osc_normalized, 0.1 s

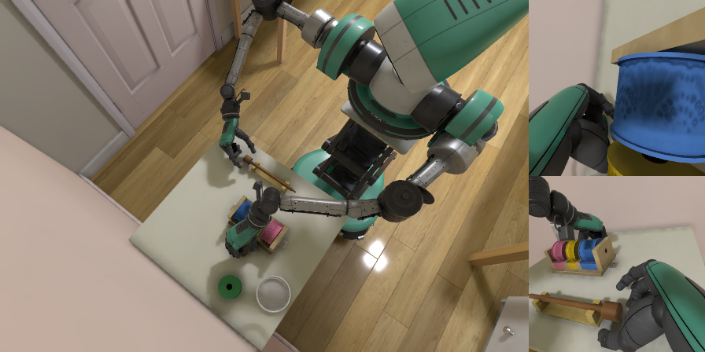R 462 -250 938, 2 78 -62, 98 11 18, 40, tips 15 10 124, 15 87 125, 6 43 74, -10 40 66, -21 39 59. L 692 -44 922, 29 41 -87, -83 56 -1, 26, tips 15 -18 124, 15 -75 125, 6 -44 74, -10 -40 66, -21 -39 60. Camera 738 100 1885, -26 -25 -93, -68 73 -1

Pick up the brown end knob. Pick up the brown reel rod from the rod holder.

[0.003, 0.004, -0.003, 0.000, 0.000, 0.000, 0.40, 0.000, -0.020, -0.001, 0.000, -0.025, -0.001, 0.000, 0.000, 0.000, 0.000, 0.000, 0.000, 0.000, 0.000, 0.000, 0.000, 0.000, 0.000, 0.000, 0.000, 0.000, 0.46, 0.000, 0.000, 0.000, 0.000, 0.000, 0.000, 0.000, 0.000, 0.000, 0.000, 0.000, 0.000, 0.000, 0.000, 0.000]
